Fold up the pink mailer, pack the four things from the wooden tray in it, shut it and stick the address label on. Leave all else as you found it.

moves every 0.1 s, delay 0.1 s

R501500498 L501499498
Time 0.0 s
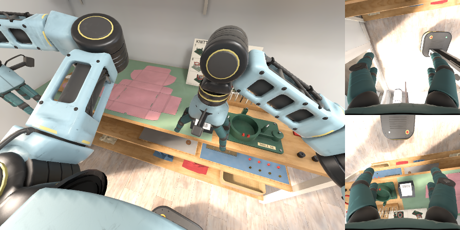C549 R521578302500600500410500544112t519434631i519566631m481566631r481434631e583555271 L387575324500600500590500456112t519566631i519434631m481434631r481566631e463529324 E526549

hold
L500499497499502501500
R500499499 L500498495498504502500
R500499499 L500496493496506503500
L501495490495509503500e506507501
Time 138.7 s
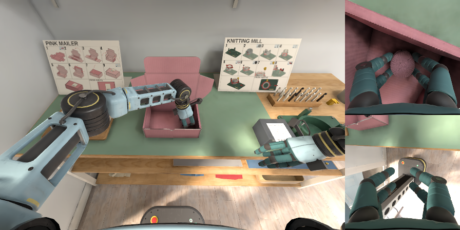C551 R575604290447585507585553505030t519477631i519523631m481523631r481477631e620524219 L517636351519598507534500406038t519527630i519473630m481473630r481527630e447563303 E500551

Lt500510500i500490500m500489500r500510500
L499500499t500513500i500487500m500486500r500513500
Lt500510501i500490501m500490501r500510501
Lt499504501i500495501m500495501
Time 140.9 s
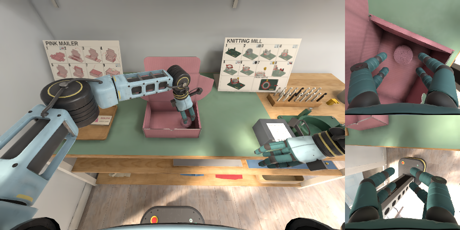C551 R575604290447584507585553505030t519477631i519523631m481523631r481477631e620524219 L513617351519598509538501407063t518540631i519461631m481460631r481539631e438553304 E500551

L444478497500483499500i500499500e448482494
L431487497500480499500e438486487
L423493496500477499500
L421495496500476498500
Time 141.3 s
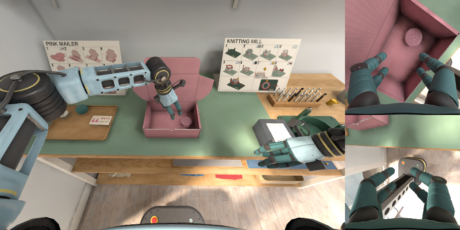C551 R575604290447584507585553505030t519477631i519523631m481523631r481477631e620524219 L492612350519597514557501418065t518541631i519460631m481460631r481540631e418548300 E500551

L420497497500475498500
L420498497500475499500
L420501498501475499500
L420503500501475499500
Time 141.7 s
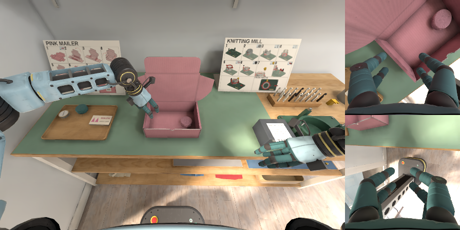C551 R575604290447584507585553505030t519477631i519523631m481523631r481477631e620524219 L465611350516597520579500438065t518541631i519460631m481460631r481540631e398548289 E500551

L420506503501475499500
L421507506501475500500e469500466
L422508510501475500500
L423509514502475500500
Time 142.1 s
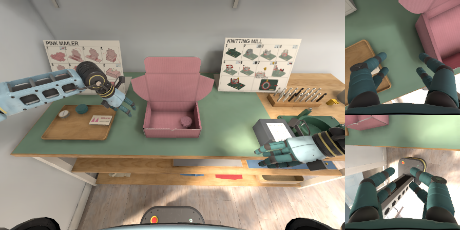C551 R575604290447585507585553505030t519477631i519523631m481523631r481477631e620524219 L438613352510596526593500464065t518541631i519460631m481460631r481540631e387548277 E500551

L424509518502476501500
L425510520502476501500
L425509521502475501500
L425510522503475501500
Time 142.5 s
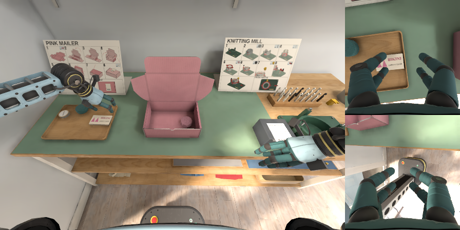C551 R575604290447585507585553505030t519477631i519523631m481523631r481477631e620524219 L412616359503596529600500492065t518541631i519460631m481460631r481540631e383550272 E500551

L425509523503475501500
L425510522503475501500
L426509523503475501500e511504515
L430508521503477501500
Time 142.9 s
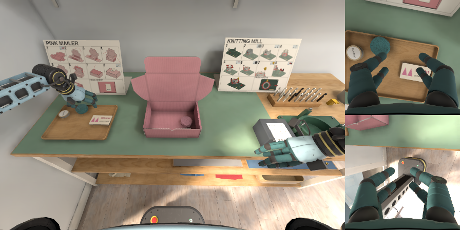C551 R575604290447585507585553505030t519477631i519523631m481523631r481477631e621524219 L386620367494595531598499522065t518541631i519460631m481460631r481540631e385552275 E500551

L451505515502484501500
L475502507
L492500502501497502500
hold
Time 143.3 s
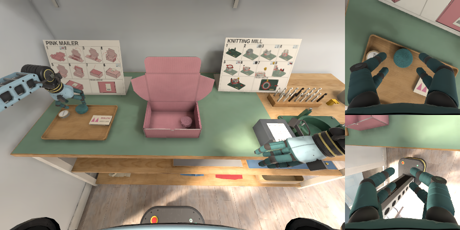C551 R575604290447585507585553505030t519477631i519523631m481523631r481477631e621524219 L373621371489594531594499535065t518541631i519460631m481460631r481540631e388553279 E500551

hold
hold
hold
hold
L502500499
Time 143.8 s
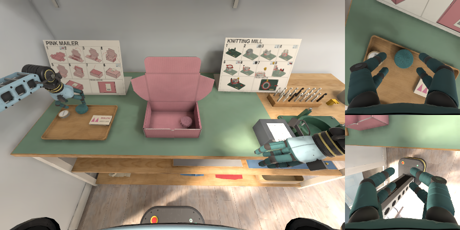C551 R575604290447585507585553505030t519477631i519523631m481523631r481477631e621524219 L373621371488594531593500536065t518541631i519460631m481460631r481540631e388553279 E500551

hold
hold
hold
L502510501
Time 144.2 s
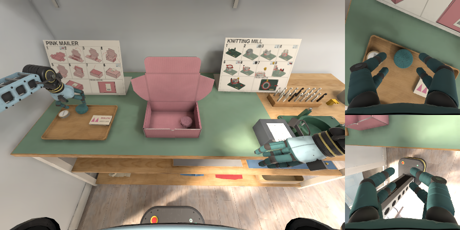C551 R575604290447585507585553505030t519477631i519523631m481523631r481477631e621524219 L374621371488594532593500536065t518541631i519460631m481460631r481540631e388553279 E500551

L503522502
L503530502
L501532501t500494500i500506500m500506500r500495500
L500526500t500488500i500512500m500512500r500489500
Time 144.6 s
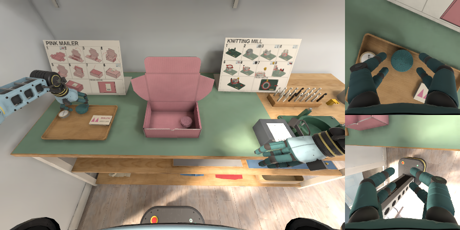C551 R575604290447585507585553505030t519477631i519523631m481523631r481477631e621524219 L374630372488594531593500536063t518540631i519460631m481461631r481540631e391557281 E500551

L500518499t500488500m500512500r500489500
Lt500488500i500512500m500512500r500488500
Lt500498499i500503499m500503499r500497499
Lt500495499i500509498m500509498r500492498
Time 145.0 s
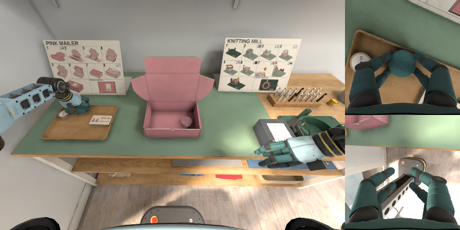C551 R575604290447585507585553505030t519477631i519523631m481523631r481477631e620524219 L374635372488594532593500536043t518529631i519470632m481470632r481530632e392559282 E500551

L500501499t500490497i500517495m500517495r500485495
Lt500487497i500520495m500520495r500481495
Lm500519495
hold
Li500517495
L501489498
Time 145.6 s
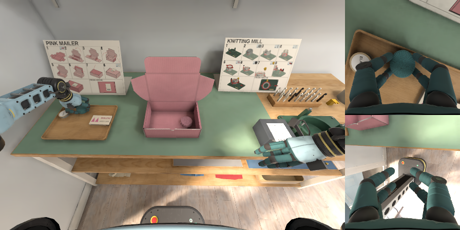C551 R575604290447585507585553505030t519477631i519523631m481523631r481477631e621524219 L374635372488594532593500536037t518526630i519474631m481473630r481526630e392560282 E500551

L503470498500501500500
L515458494500505500500
L533460488500511500500
L552469481500517499500
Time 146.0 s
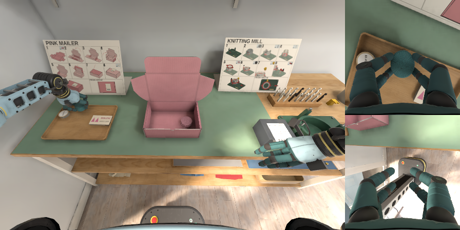C551 R575604290447585507585553505030t519477631i519523631m481523631r481477631e621524219 L377626371488594532595501533035t518526630i519475630m481474630r481526630e388554278 E500551

L565478476500522499500
L573483474500525499500
L577485473499526500500e493492491
L578486473499526499500e497493496
